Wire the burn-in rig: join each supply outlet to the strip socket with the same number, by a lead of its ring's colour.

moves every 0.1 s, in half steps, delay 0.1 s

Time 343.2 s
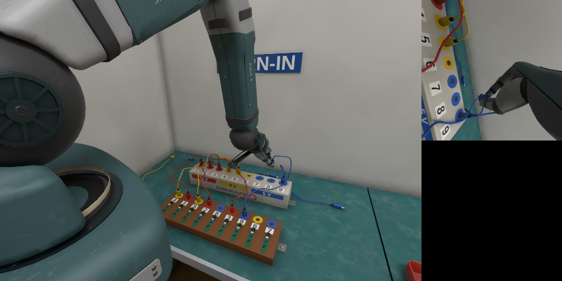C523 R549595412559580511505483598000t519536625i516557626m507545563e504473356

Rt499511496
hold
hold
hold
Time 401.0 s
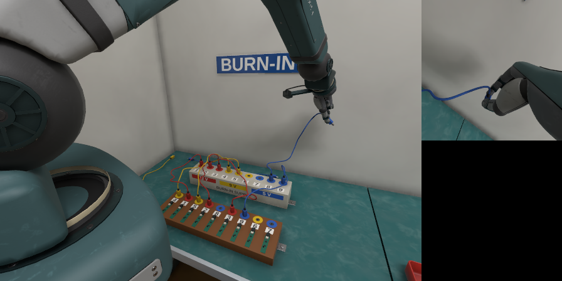C523 R590551417532595504553479582001t515536623i516559625m506545563e508457339

R440406527513504510500t502513495i502487495
R437408523514504512500t502511496i502490496
R434412516514506512500t502509498i501493498
R425430492517510515500t501507498i500495498
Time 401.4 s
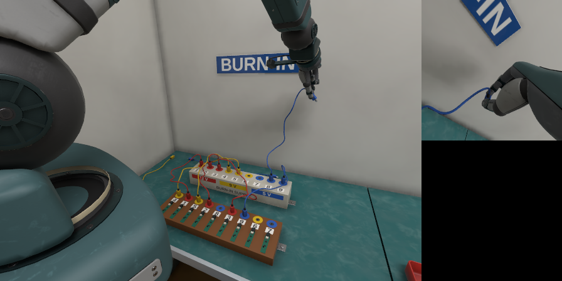C523 R577532422525596513557475578000t515536623i517559624m506545563e498444334

R419454464519514515500t502509497i501493498
R421488437518516514500t502511496i501490497
R430518420515516513500t502513495i502488496
R440538410513518513500t502515495i502485495
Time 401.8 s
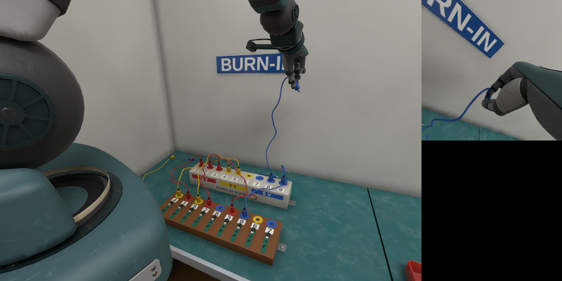C523 R561527411517596524568471567000t515537623i516559624m506545563e487433324

R443544407513518513500t503517494i503484494
R443546407514518512500t503518493i503483493
R443546407513518510500t503519493i503482493
R439548415514516512500
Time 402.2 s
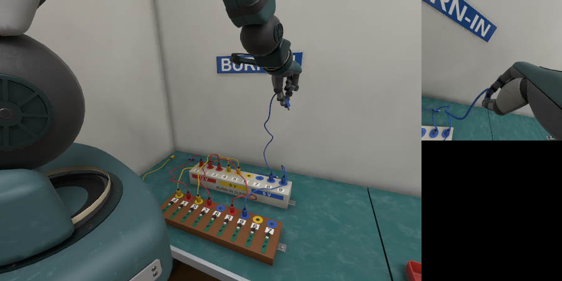C523 R548537391513594532578470555000t515537623i517558624m506545563e481429316

R432552426513514513500
R427556445509510515500
R425558465506506521500
R426558489497502525500t504516494i501485494
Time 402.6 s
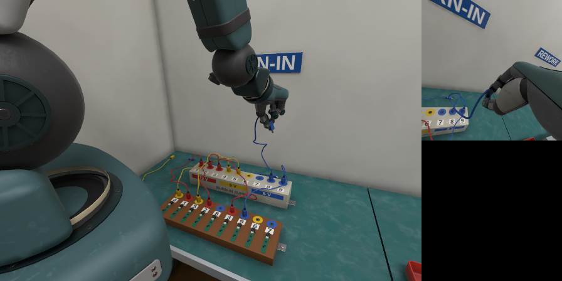C523 R533548380506592539586476546000t514537623i518558625m506545563e480428315

R429556507490498530500t504510497i500491497
R425556520488496530500t504509497i500493497
R418560528490492526500t504511496i501490497
R418566531494492522500t503514495i502488496
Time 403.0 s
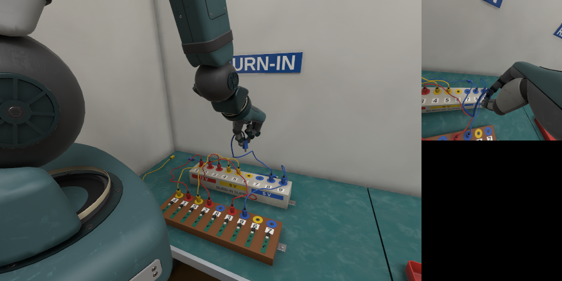C523 R516560382486594532587496549000t516537624i516559625m506545563e481431323

R422574530498492517500t502516494i502486495
R439586522506494508500t502517493i503483493
R460592513514496499500t503519492i503481492
R478582504525498490500
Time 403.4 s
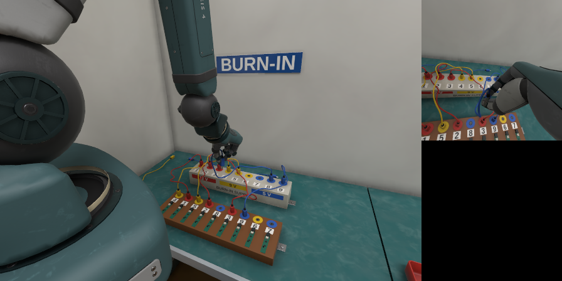C523 R504578387479592534585500553000t516537623i516559625m506545563e487444341

R490566500531500484500i503482493
R495552496531500484500t502519493
R498550497525500486500
R499568498517500492500
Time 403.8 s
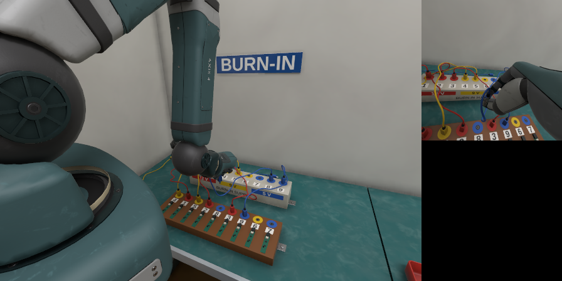C523 R502590387488585552584481551000t516537624i516559625m506545563e495466358

R499586498t502516494i503484494
R500578497t502509497i502491497
R502556499t501508497i501492497
R502530499t501507498i500493498
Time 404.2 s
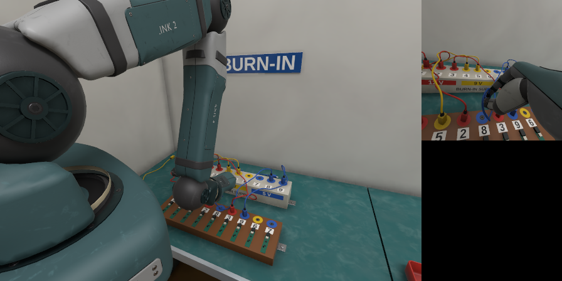C523 R502606387489583554584478550000t516537624i516559625m506545563e499485364

hold
Ri501493498
Rt501509497i501492497
hold
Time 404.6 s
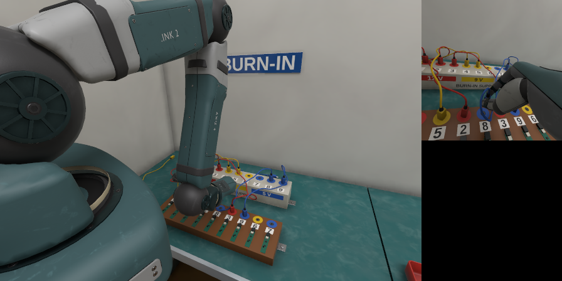C523 R502607387489583554584478550000t515536624i516559625m506545563e499487365

hold
R500510500499504508500
R500518500499510516500
R500522500500508513500
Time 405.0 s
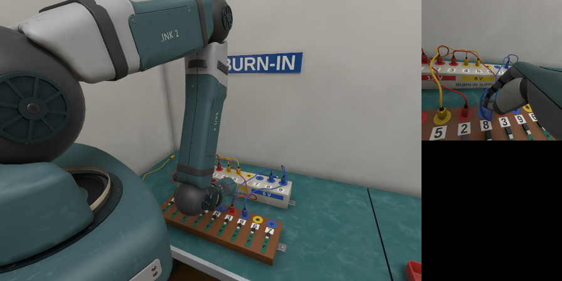C523 R502609387486583555586483548000t515537624i516559625m506545563e499487365

R500520500
R500518500
R500514500
R500510500
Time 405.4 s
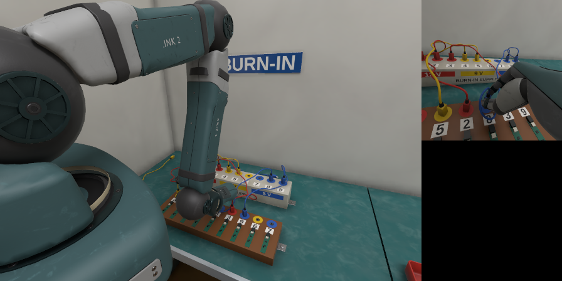C523 R502613387485582555587485546000t515537624i516559625m506545563e500491365

R499508498
R499506498
R500504500t501511497i502489497
Rt501513496i502487496
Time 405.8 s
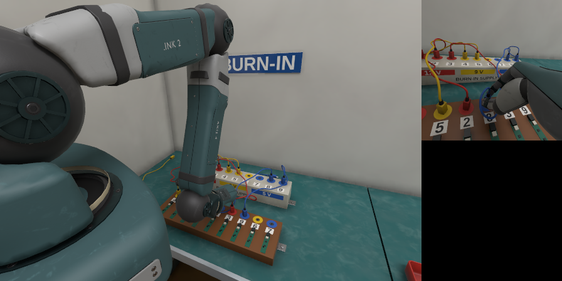C523 R502613387485582555587485546000t516537624i516559625m506545563e500492366

Rt501515495i502485495
Rt502520492i503480492
R500506500t503527488i505474488
R500510500t503527487i505473487
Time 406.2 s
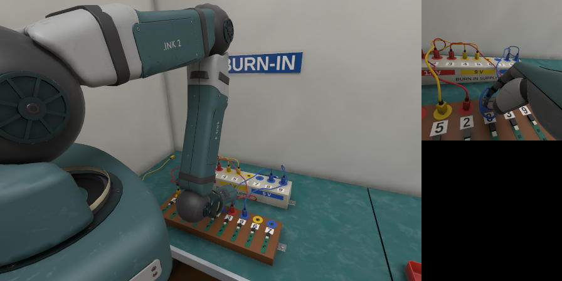C523 R502614387485582555587485546000t516538624i516559625m506545563e500492366

R500512500t503527487
R500512500
R498514501
R498514501
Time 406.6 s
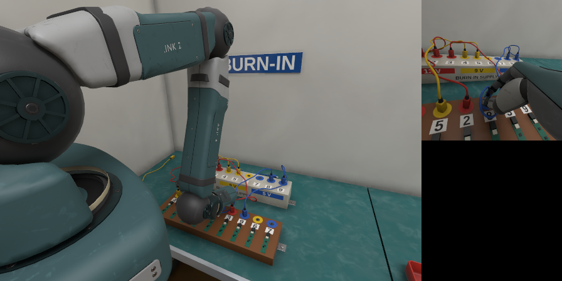C523 R502615387485582555587485546000t516539623i517559625m506545563e500494366

hold
R500510500498500501500
hold
hold
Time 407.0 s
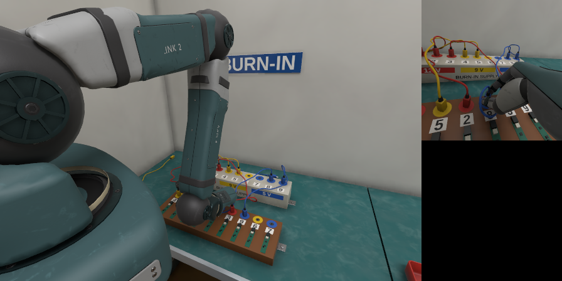C523 R502615387485582555587485546000t517539623i517559625m506545563e500494366

R500502500
R498498501t502526488
R498498501t501518493i502480492m500500502
R500498500t500501499i500495498m500499504
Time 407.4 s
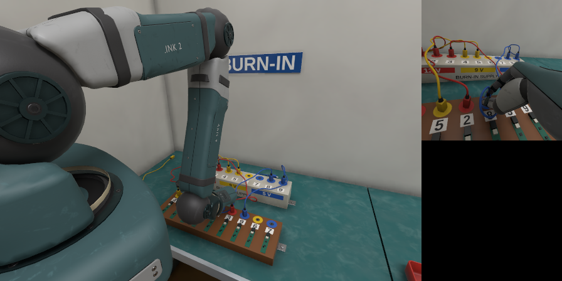C523 R502615387485582555587485547000t516539623i516559625m506545563e500493366

Rt499490501i499506500m500499509
Rt500488501i500508500m500499506
Rt500489501i499508501m500500505
Rt500495500i499503500m500500505
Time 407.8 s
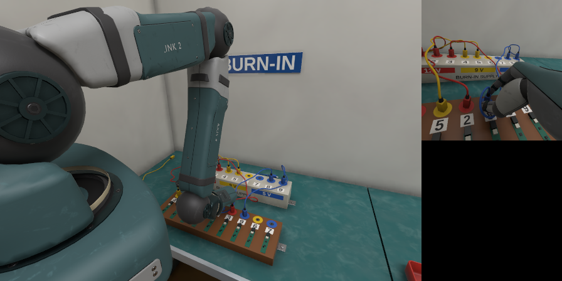C523 R502615387485582555587485546012t515528624i515567625m506543570e500493366

Rt500499500m500501505
R500496500i500499500m500501506
R503478490500502500500m499502505
R507458479500504500500
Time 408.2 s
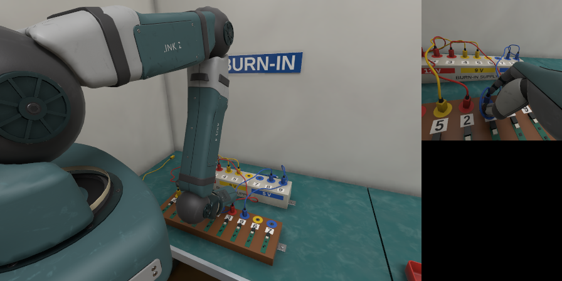C523 R502613386485582555588485546014t515527624i515567625m506543577e500492365

R508444471500506500500
R507436469500506500500m500500499
R506434475500506500500m500500498
R503438485498504501500
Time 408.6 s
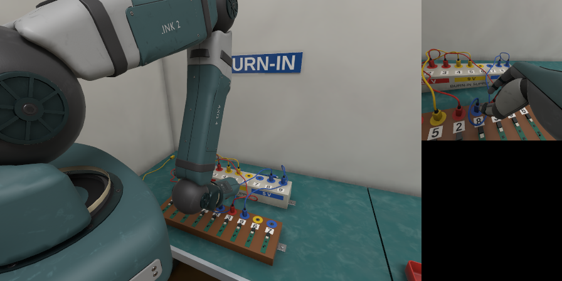C523 R504600380488582555589485542014t515527624i515567625m506544577e501479361

R502454493492502506500m500500498
R501468502481500512500m500499498
R504474505472500516500
R504466505469500519500
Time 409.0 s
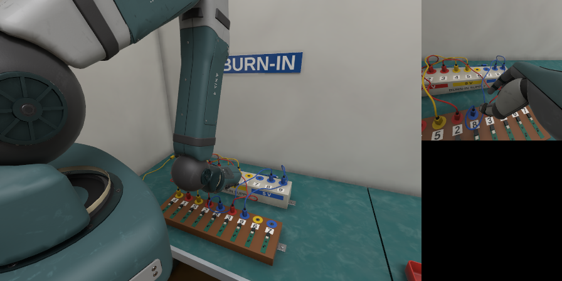C523 R504592380481587545590497543014t515527624i515567625m506544575e497462353

R504446505470502520500i500501500
R501426507473502518500
R493414518484498512500
R487414533496496505500
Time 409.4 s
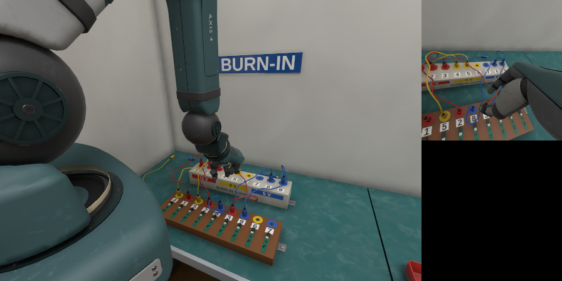C523 R504578381471591530590515541014t515527624i515567625m506544575e486441338

R479440552510492497500
R475472565523488490500
R473492566530488487500
R474498561535490486500
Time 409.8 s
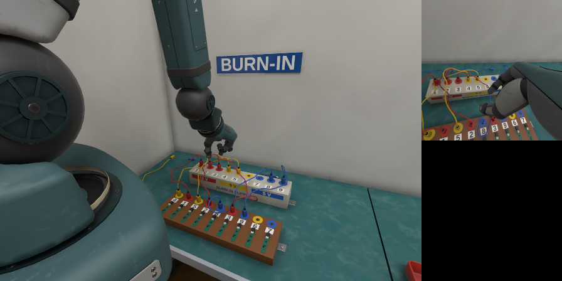C523 R499570394473588540587504549014t515527624i515567625m506544575e481438337

R474498558531490488500
R475498562524490492500
R470496579513488497500
R465494595507488502500
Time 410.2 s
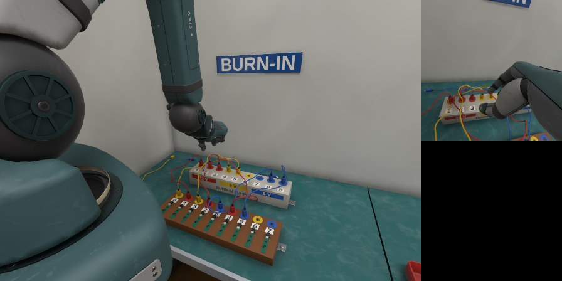C523 R494569408474581552583490555014t515527624i515567625m506544575e479444346

R463494602502488503500
R464494604501488504500
R464492604501490504500
R464492601501490504500
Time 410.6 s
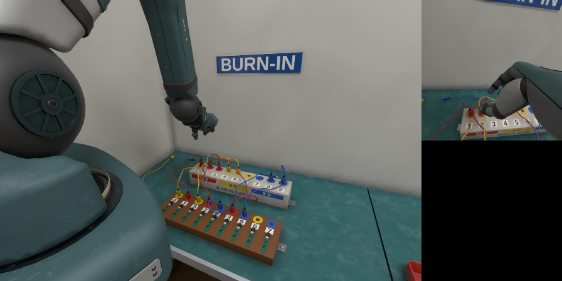C523 R486567430468580551578492562014t515527624i515567625m506544575e474448352

R468500596500492503500
R469508587500492503500
R476514570500494503500
R482520555
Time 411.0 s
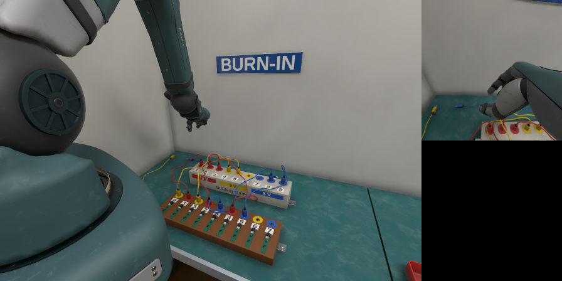C523 R480569448463579548575494566014t515527624i515567625m506544575e471455358

R481532560500496503500
R475546572501496504500
R473560579501496504500
R474566581501496504500
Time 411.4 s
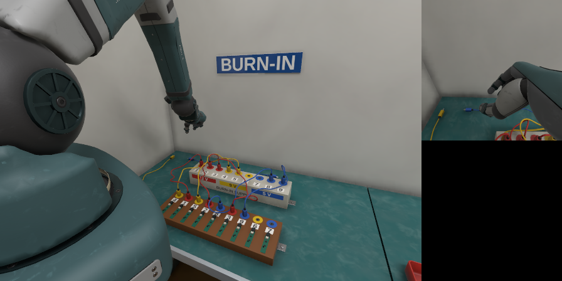C523 R474578463460579547573496568014t515527624i515567625m506544575e469467367

R474568578
R476572574501498504500
R481584560
R489596541500500503500
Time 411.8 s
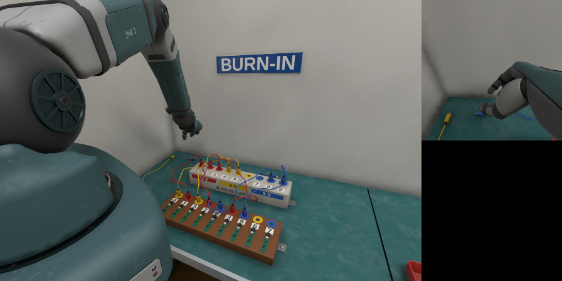C523 R469594478457578546571498570014t515527624i515567625m506544575e467488375

R496604518500502503500
R501600504
R504582499501502502500
R504558499
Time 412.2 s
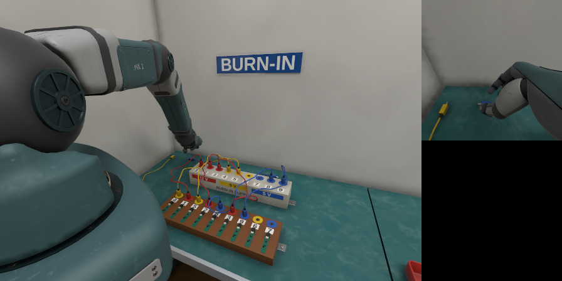C523 R468614481456577546572500570014t515527624i515567625m506544575e467509378

R503530498
R503510498
hold
R502500499
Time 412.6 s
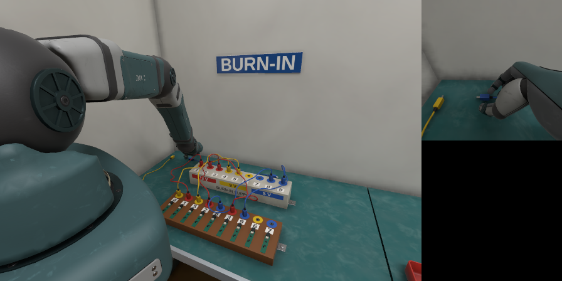C523 R468618481456577546572500569014t515527624i515567625m506544575e467513377

hold
hold
R504508512502504503500
R507516522506506505500
R508524524508506507500
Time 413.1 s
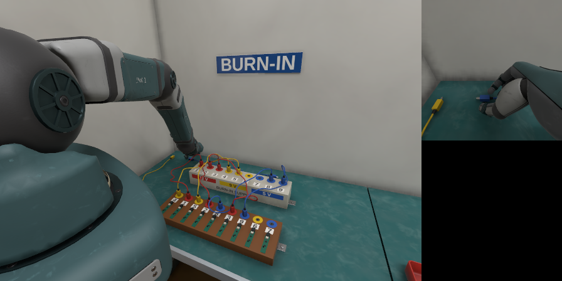C523 R469619483455575549573500568014t515527624i515567625m506544575e467517377

R509524521506506505500
R507526512504504505500
R504522505
R502514499
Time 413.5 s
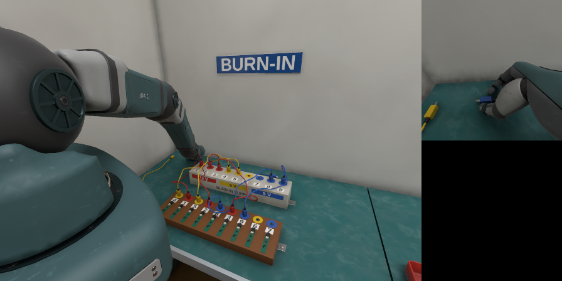C523 R470624486454572552575500566014t515527624i515567625m506544575e467527375

hold
Rt499499500
Rt499505500i500495500
hold
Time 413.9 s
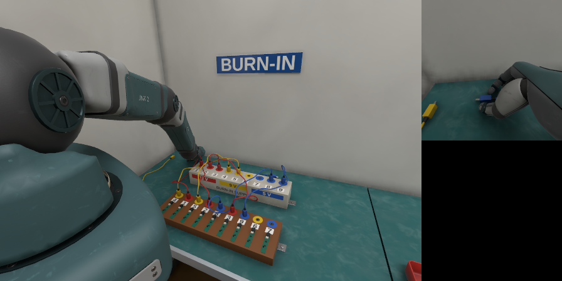C523 R470624486454572552575500566013t516527624i516567626m506544575e467528375

Ri500494500
Rt499505500i500493500
Rt499505500i500492500
R499506498t499505500i500491499
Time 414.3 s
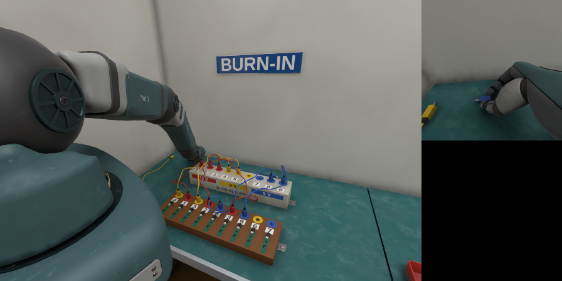C523 R470624486454572553575500566006t516533625i516563627m506543574e467528375

Rt500505500i501489499
Rt499506500i501490499
Rt500504498i501492497
Rt500509496i502489495m500500497
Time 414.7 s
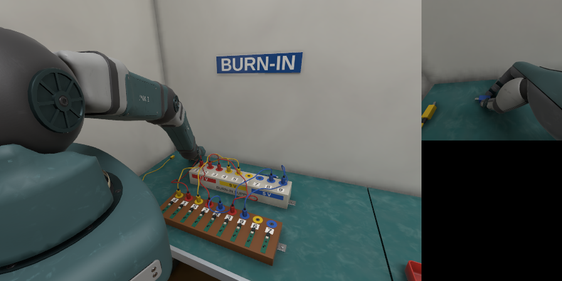C523 R470624486454572553575500566001t516535625i516558627m506543574e467528375

Rt500514494i502484493
Rm501500497
R499504498499498498500i502486495m501500497
R499500498495496494500t500513496m500500497
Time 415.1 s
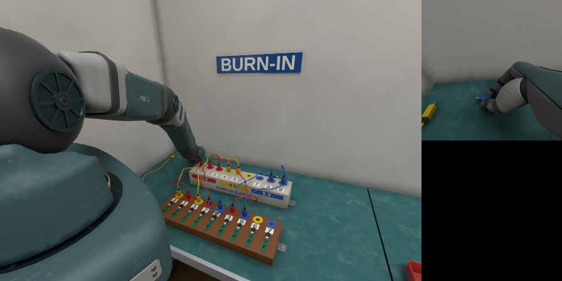C523 R470624486454572552575500566000t516535624i516557626m507544571e467528375

R498492501490490487500
R497484502487486483500m500500497
R498476504484482479500t500510497i502490497m500500497
R498476504480480478500t499507498i501493498m500500497
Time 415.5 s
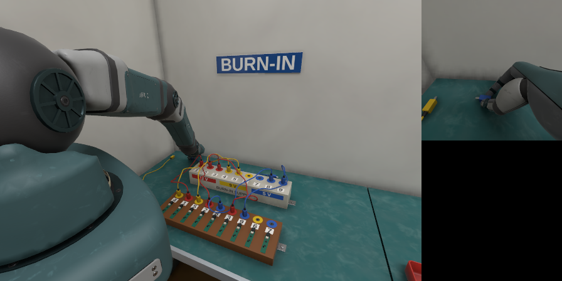C523 R470622486459581541568498573000t516535624i516557626m506544567e467524376

R498476504480478478500m500500497
R496476505481478479500t500507498m500501498
R496476505482478481500
R498482504485482484500
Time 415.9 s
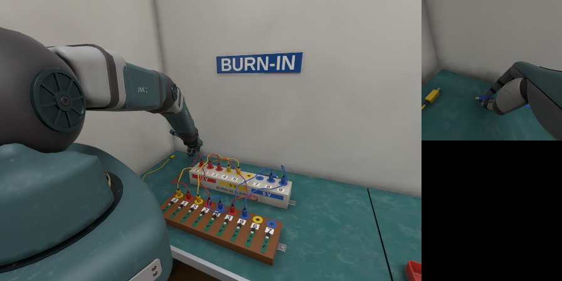C523 R470617487467591523555499583001t515535624i516558626m506545564e467521376

R500488503490486490500
R500494500495492494500
R500496500499498498500
hold
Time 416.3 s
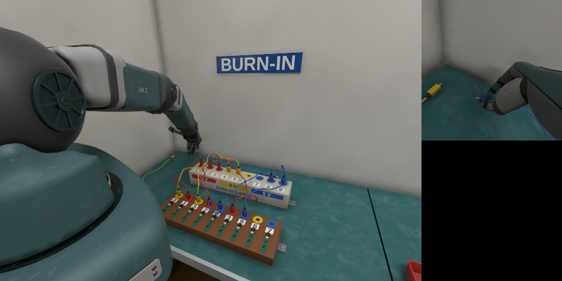C523 R470616487471594517550500587001t516535624i516558626m506545564e467521376

R500500500
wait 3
R499502498
hold
hold
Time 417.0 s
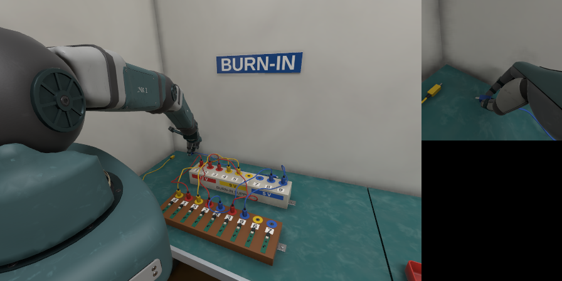C523 R470616487470594517550500587001t516535624i516558626m506545564e467521376

hold
R511478494500498497500t501510497i502490497
R523456487501498494500t501511496i502489496
R538428478504496492500t501512496i502488496m500500499
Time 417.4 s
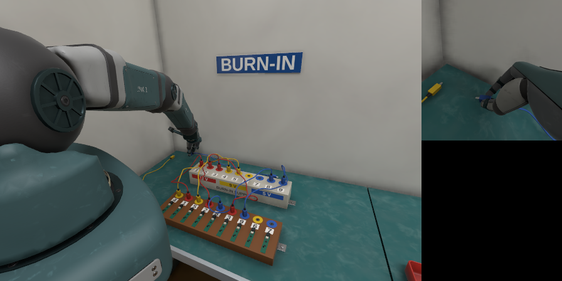C523 R471613486471594517549499587001t516535624i516557626m506545564e468514377

R547412469503496490500t500511497
R548402468501496489500t501512496i502488496
R551402468501496489500t501514496i502486495m500500499
R551402468503496488500t501517494i503484494
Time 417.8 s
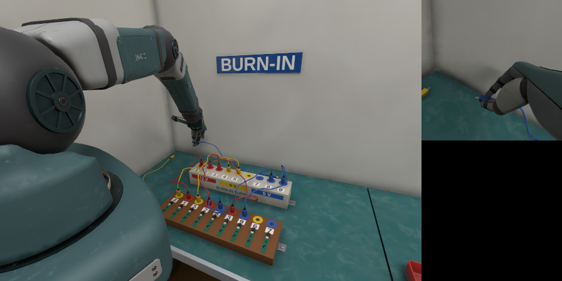C523 R481595480478596519547494588001t516535624i516557626m506545564e472489375

R553400467502496486500t501519493i503481492
R553402467500496487500t502520492i504479491
R551402468500496487500t502522491i504477490
R554404468500496487500
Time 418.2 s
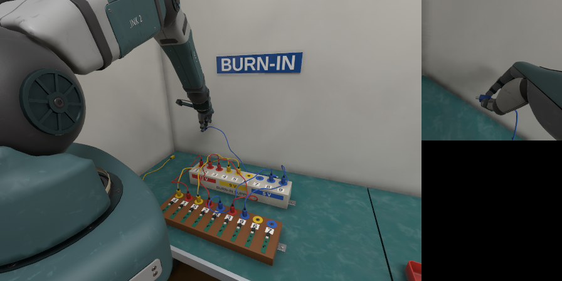C523 R492575473486597520544488589000t516536624i516557626m506545563e475470367

R557406466500498487500
R565410463500498487500t501519493i502480492
R568416460499500486500t501516494i501482493
R574424458499500486500t501514495i501484494
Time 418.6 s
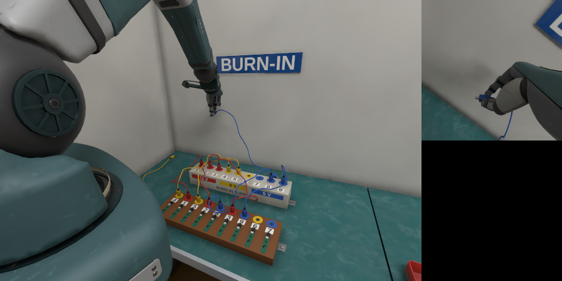C523 R505555466496598521541483590000t516536624i517557626m506545563e479456358

R580430456499502486500t502516494i502482493
R584436452499504486500t501510497i501488496
R588444450499504486500i501489496
R592452449499504486500
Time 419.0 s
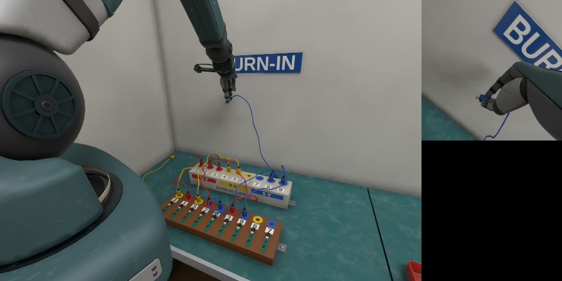C523 R522541456506598521540479589001t516536624i516557626m506545563e482447348

R595458449499506486500
R598462450497506487500
R599466448497506487500
R599464448497508487500
